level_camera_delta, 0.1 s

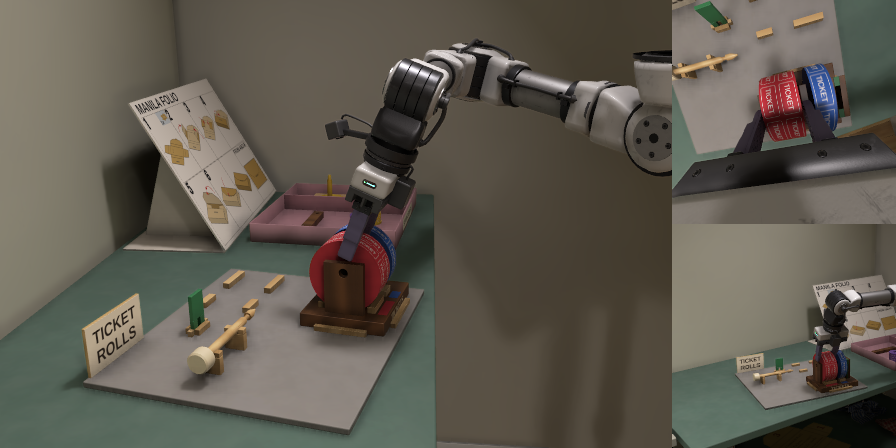R 20 308 893, -34 93 12, 33 0 95, 51. Camera 429, -1 30 95, 100 2 0

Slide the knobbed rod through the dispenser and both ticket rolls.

R504490498500499500500
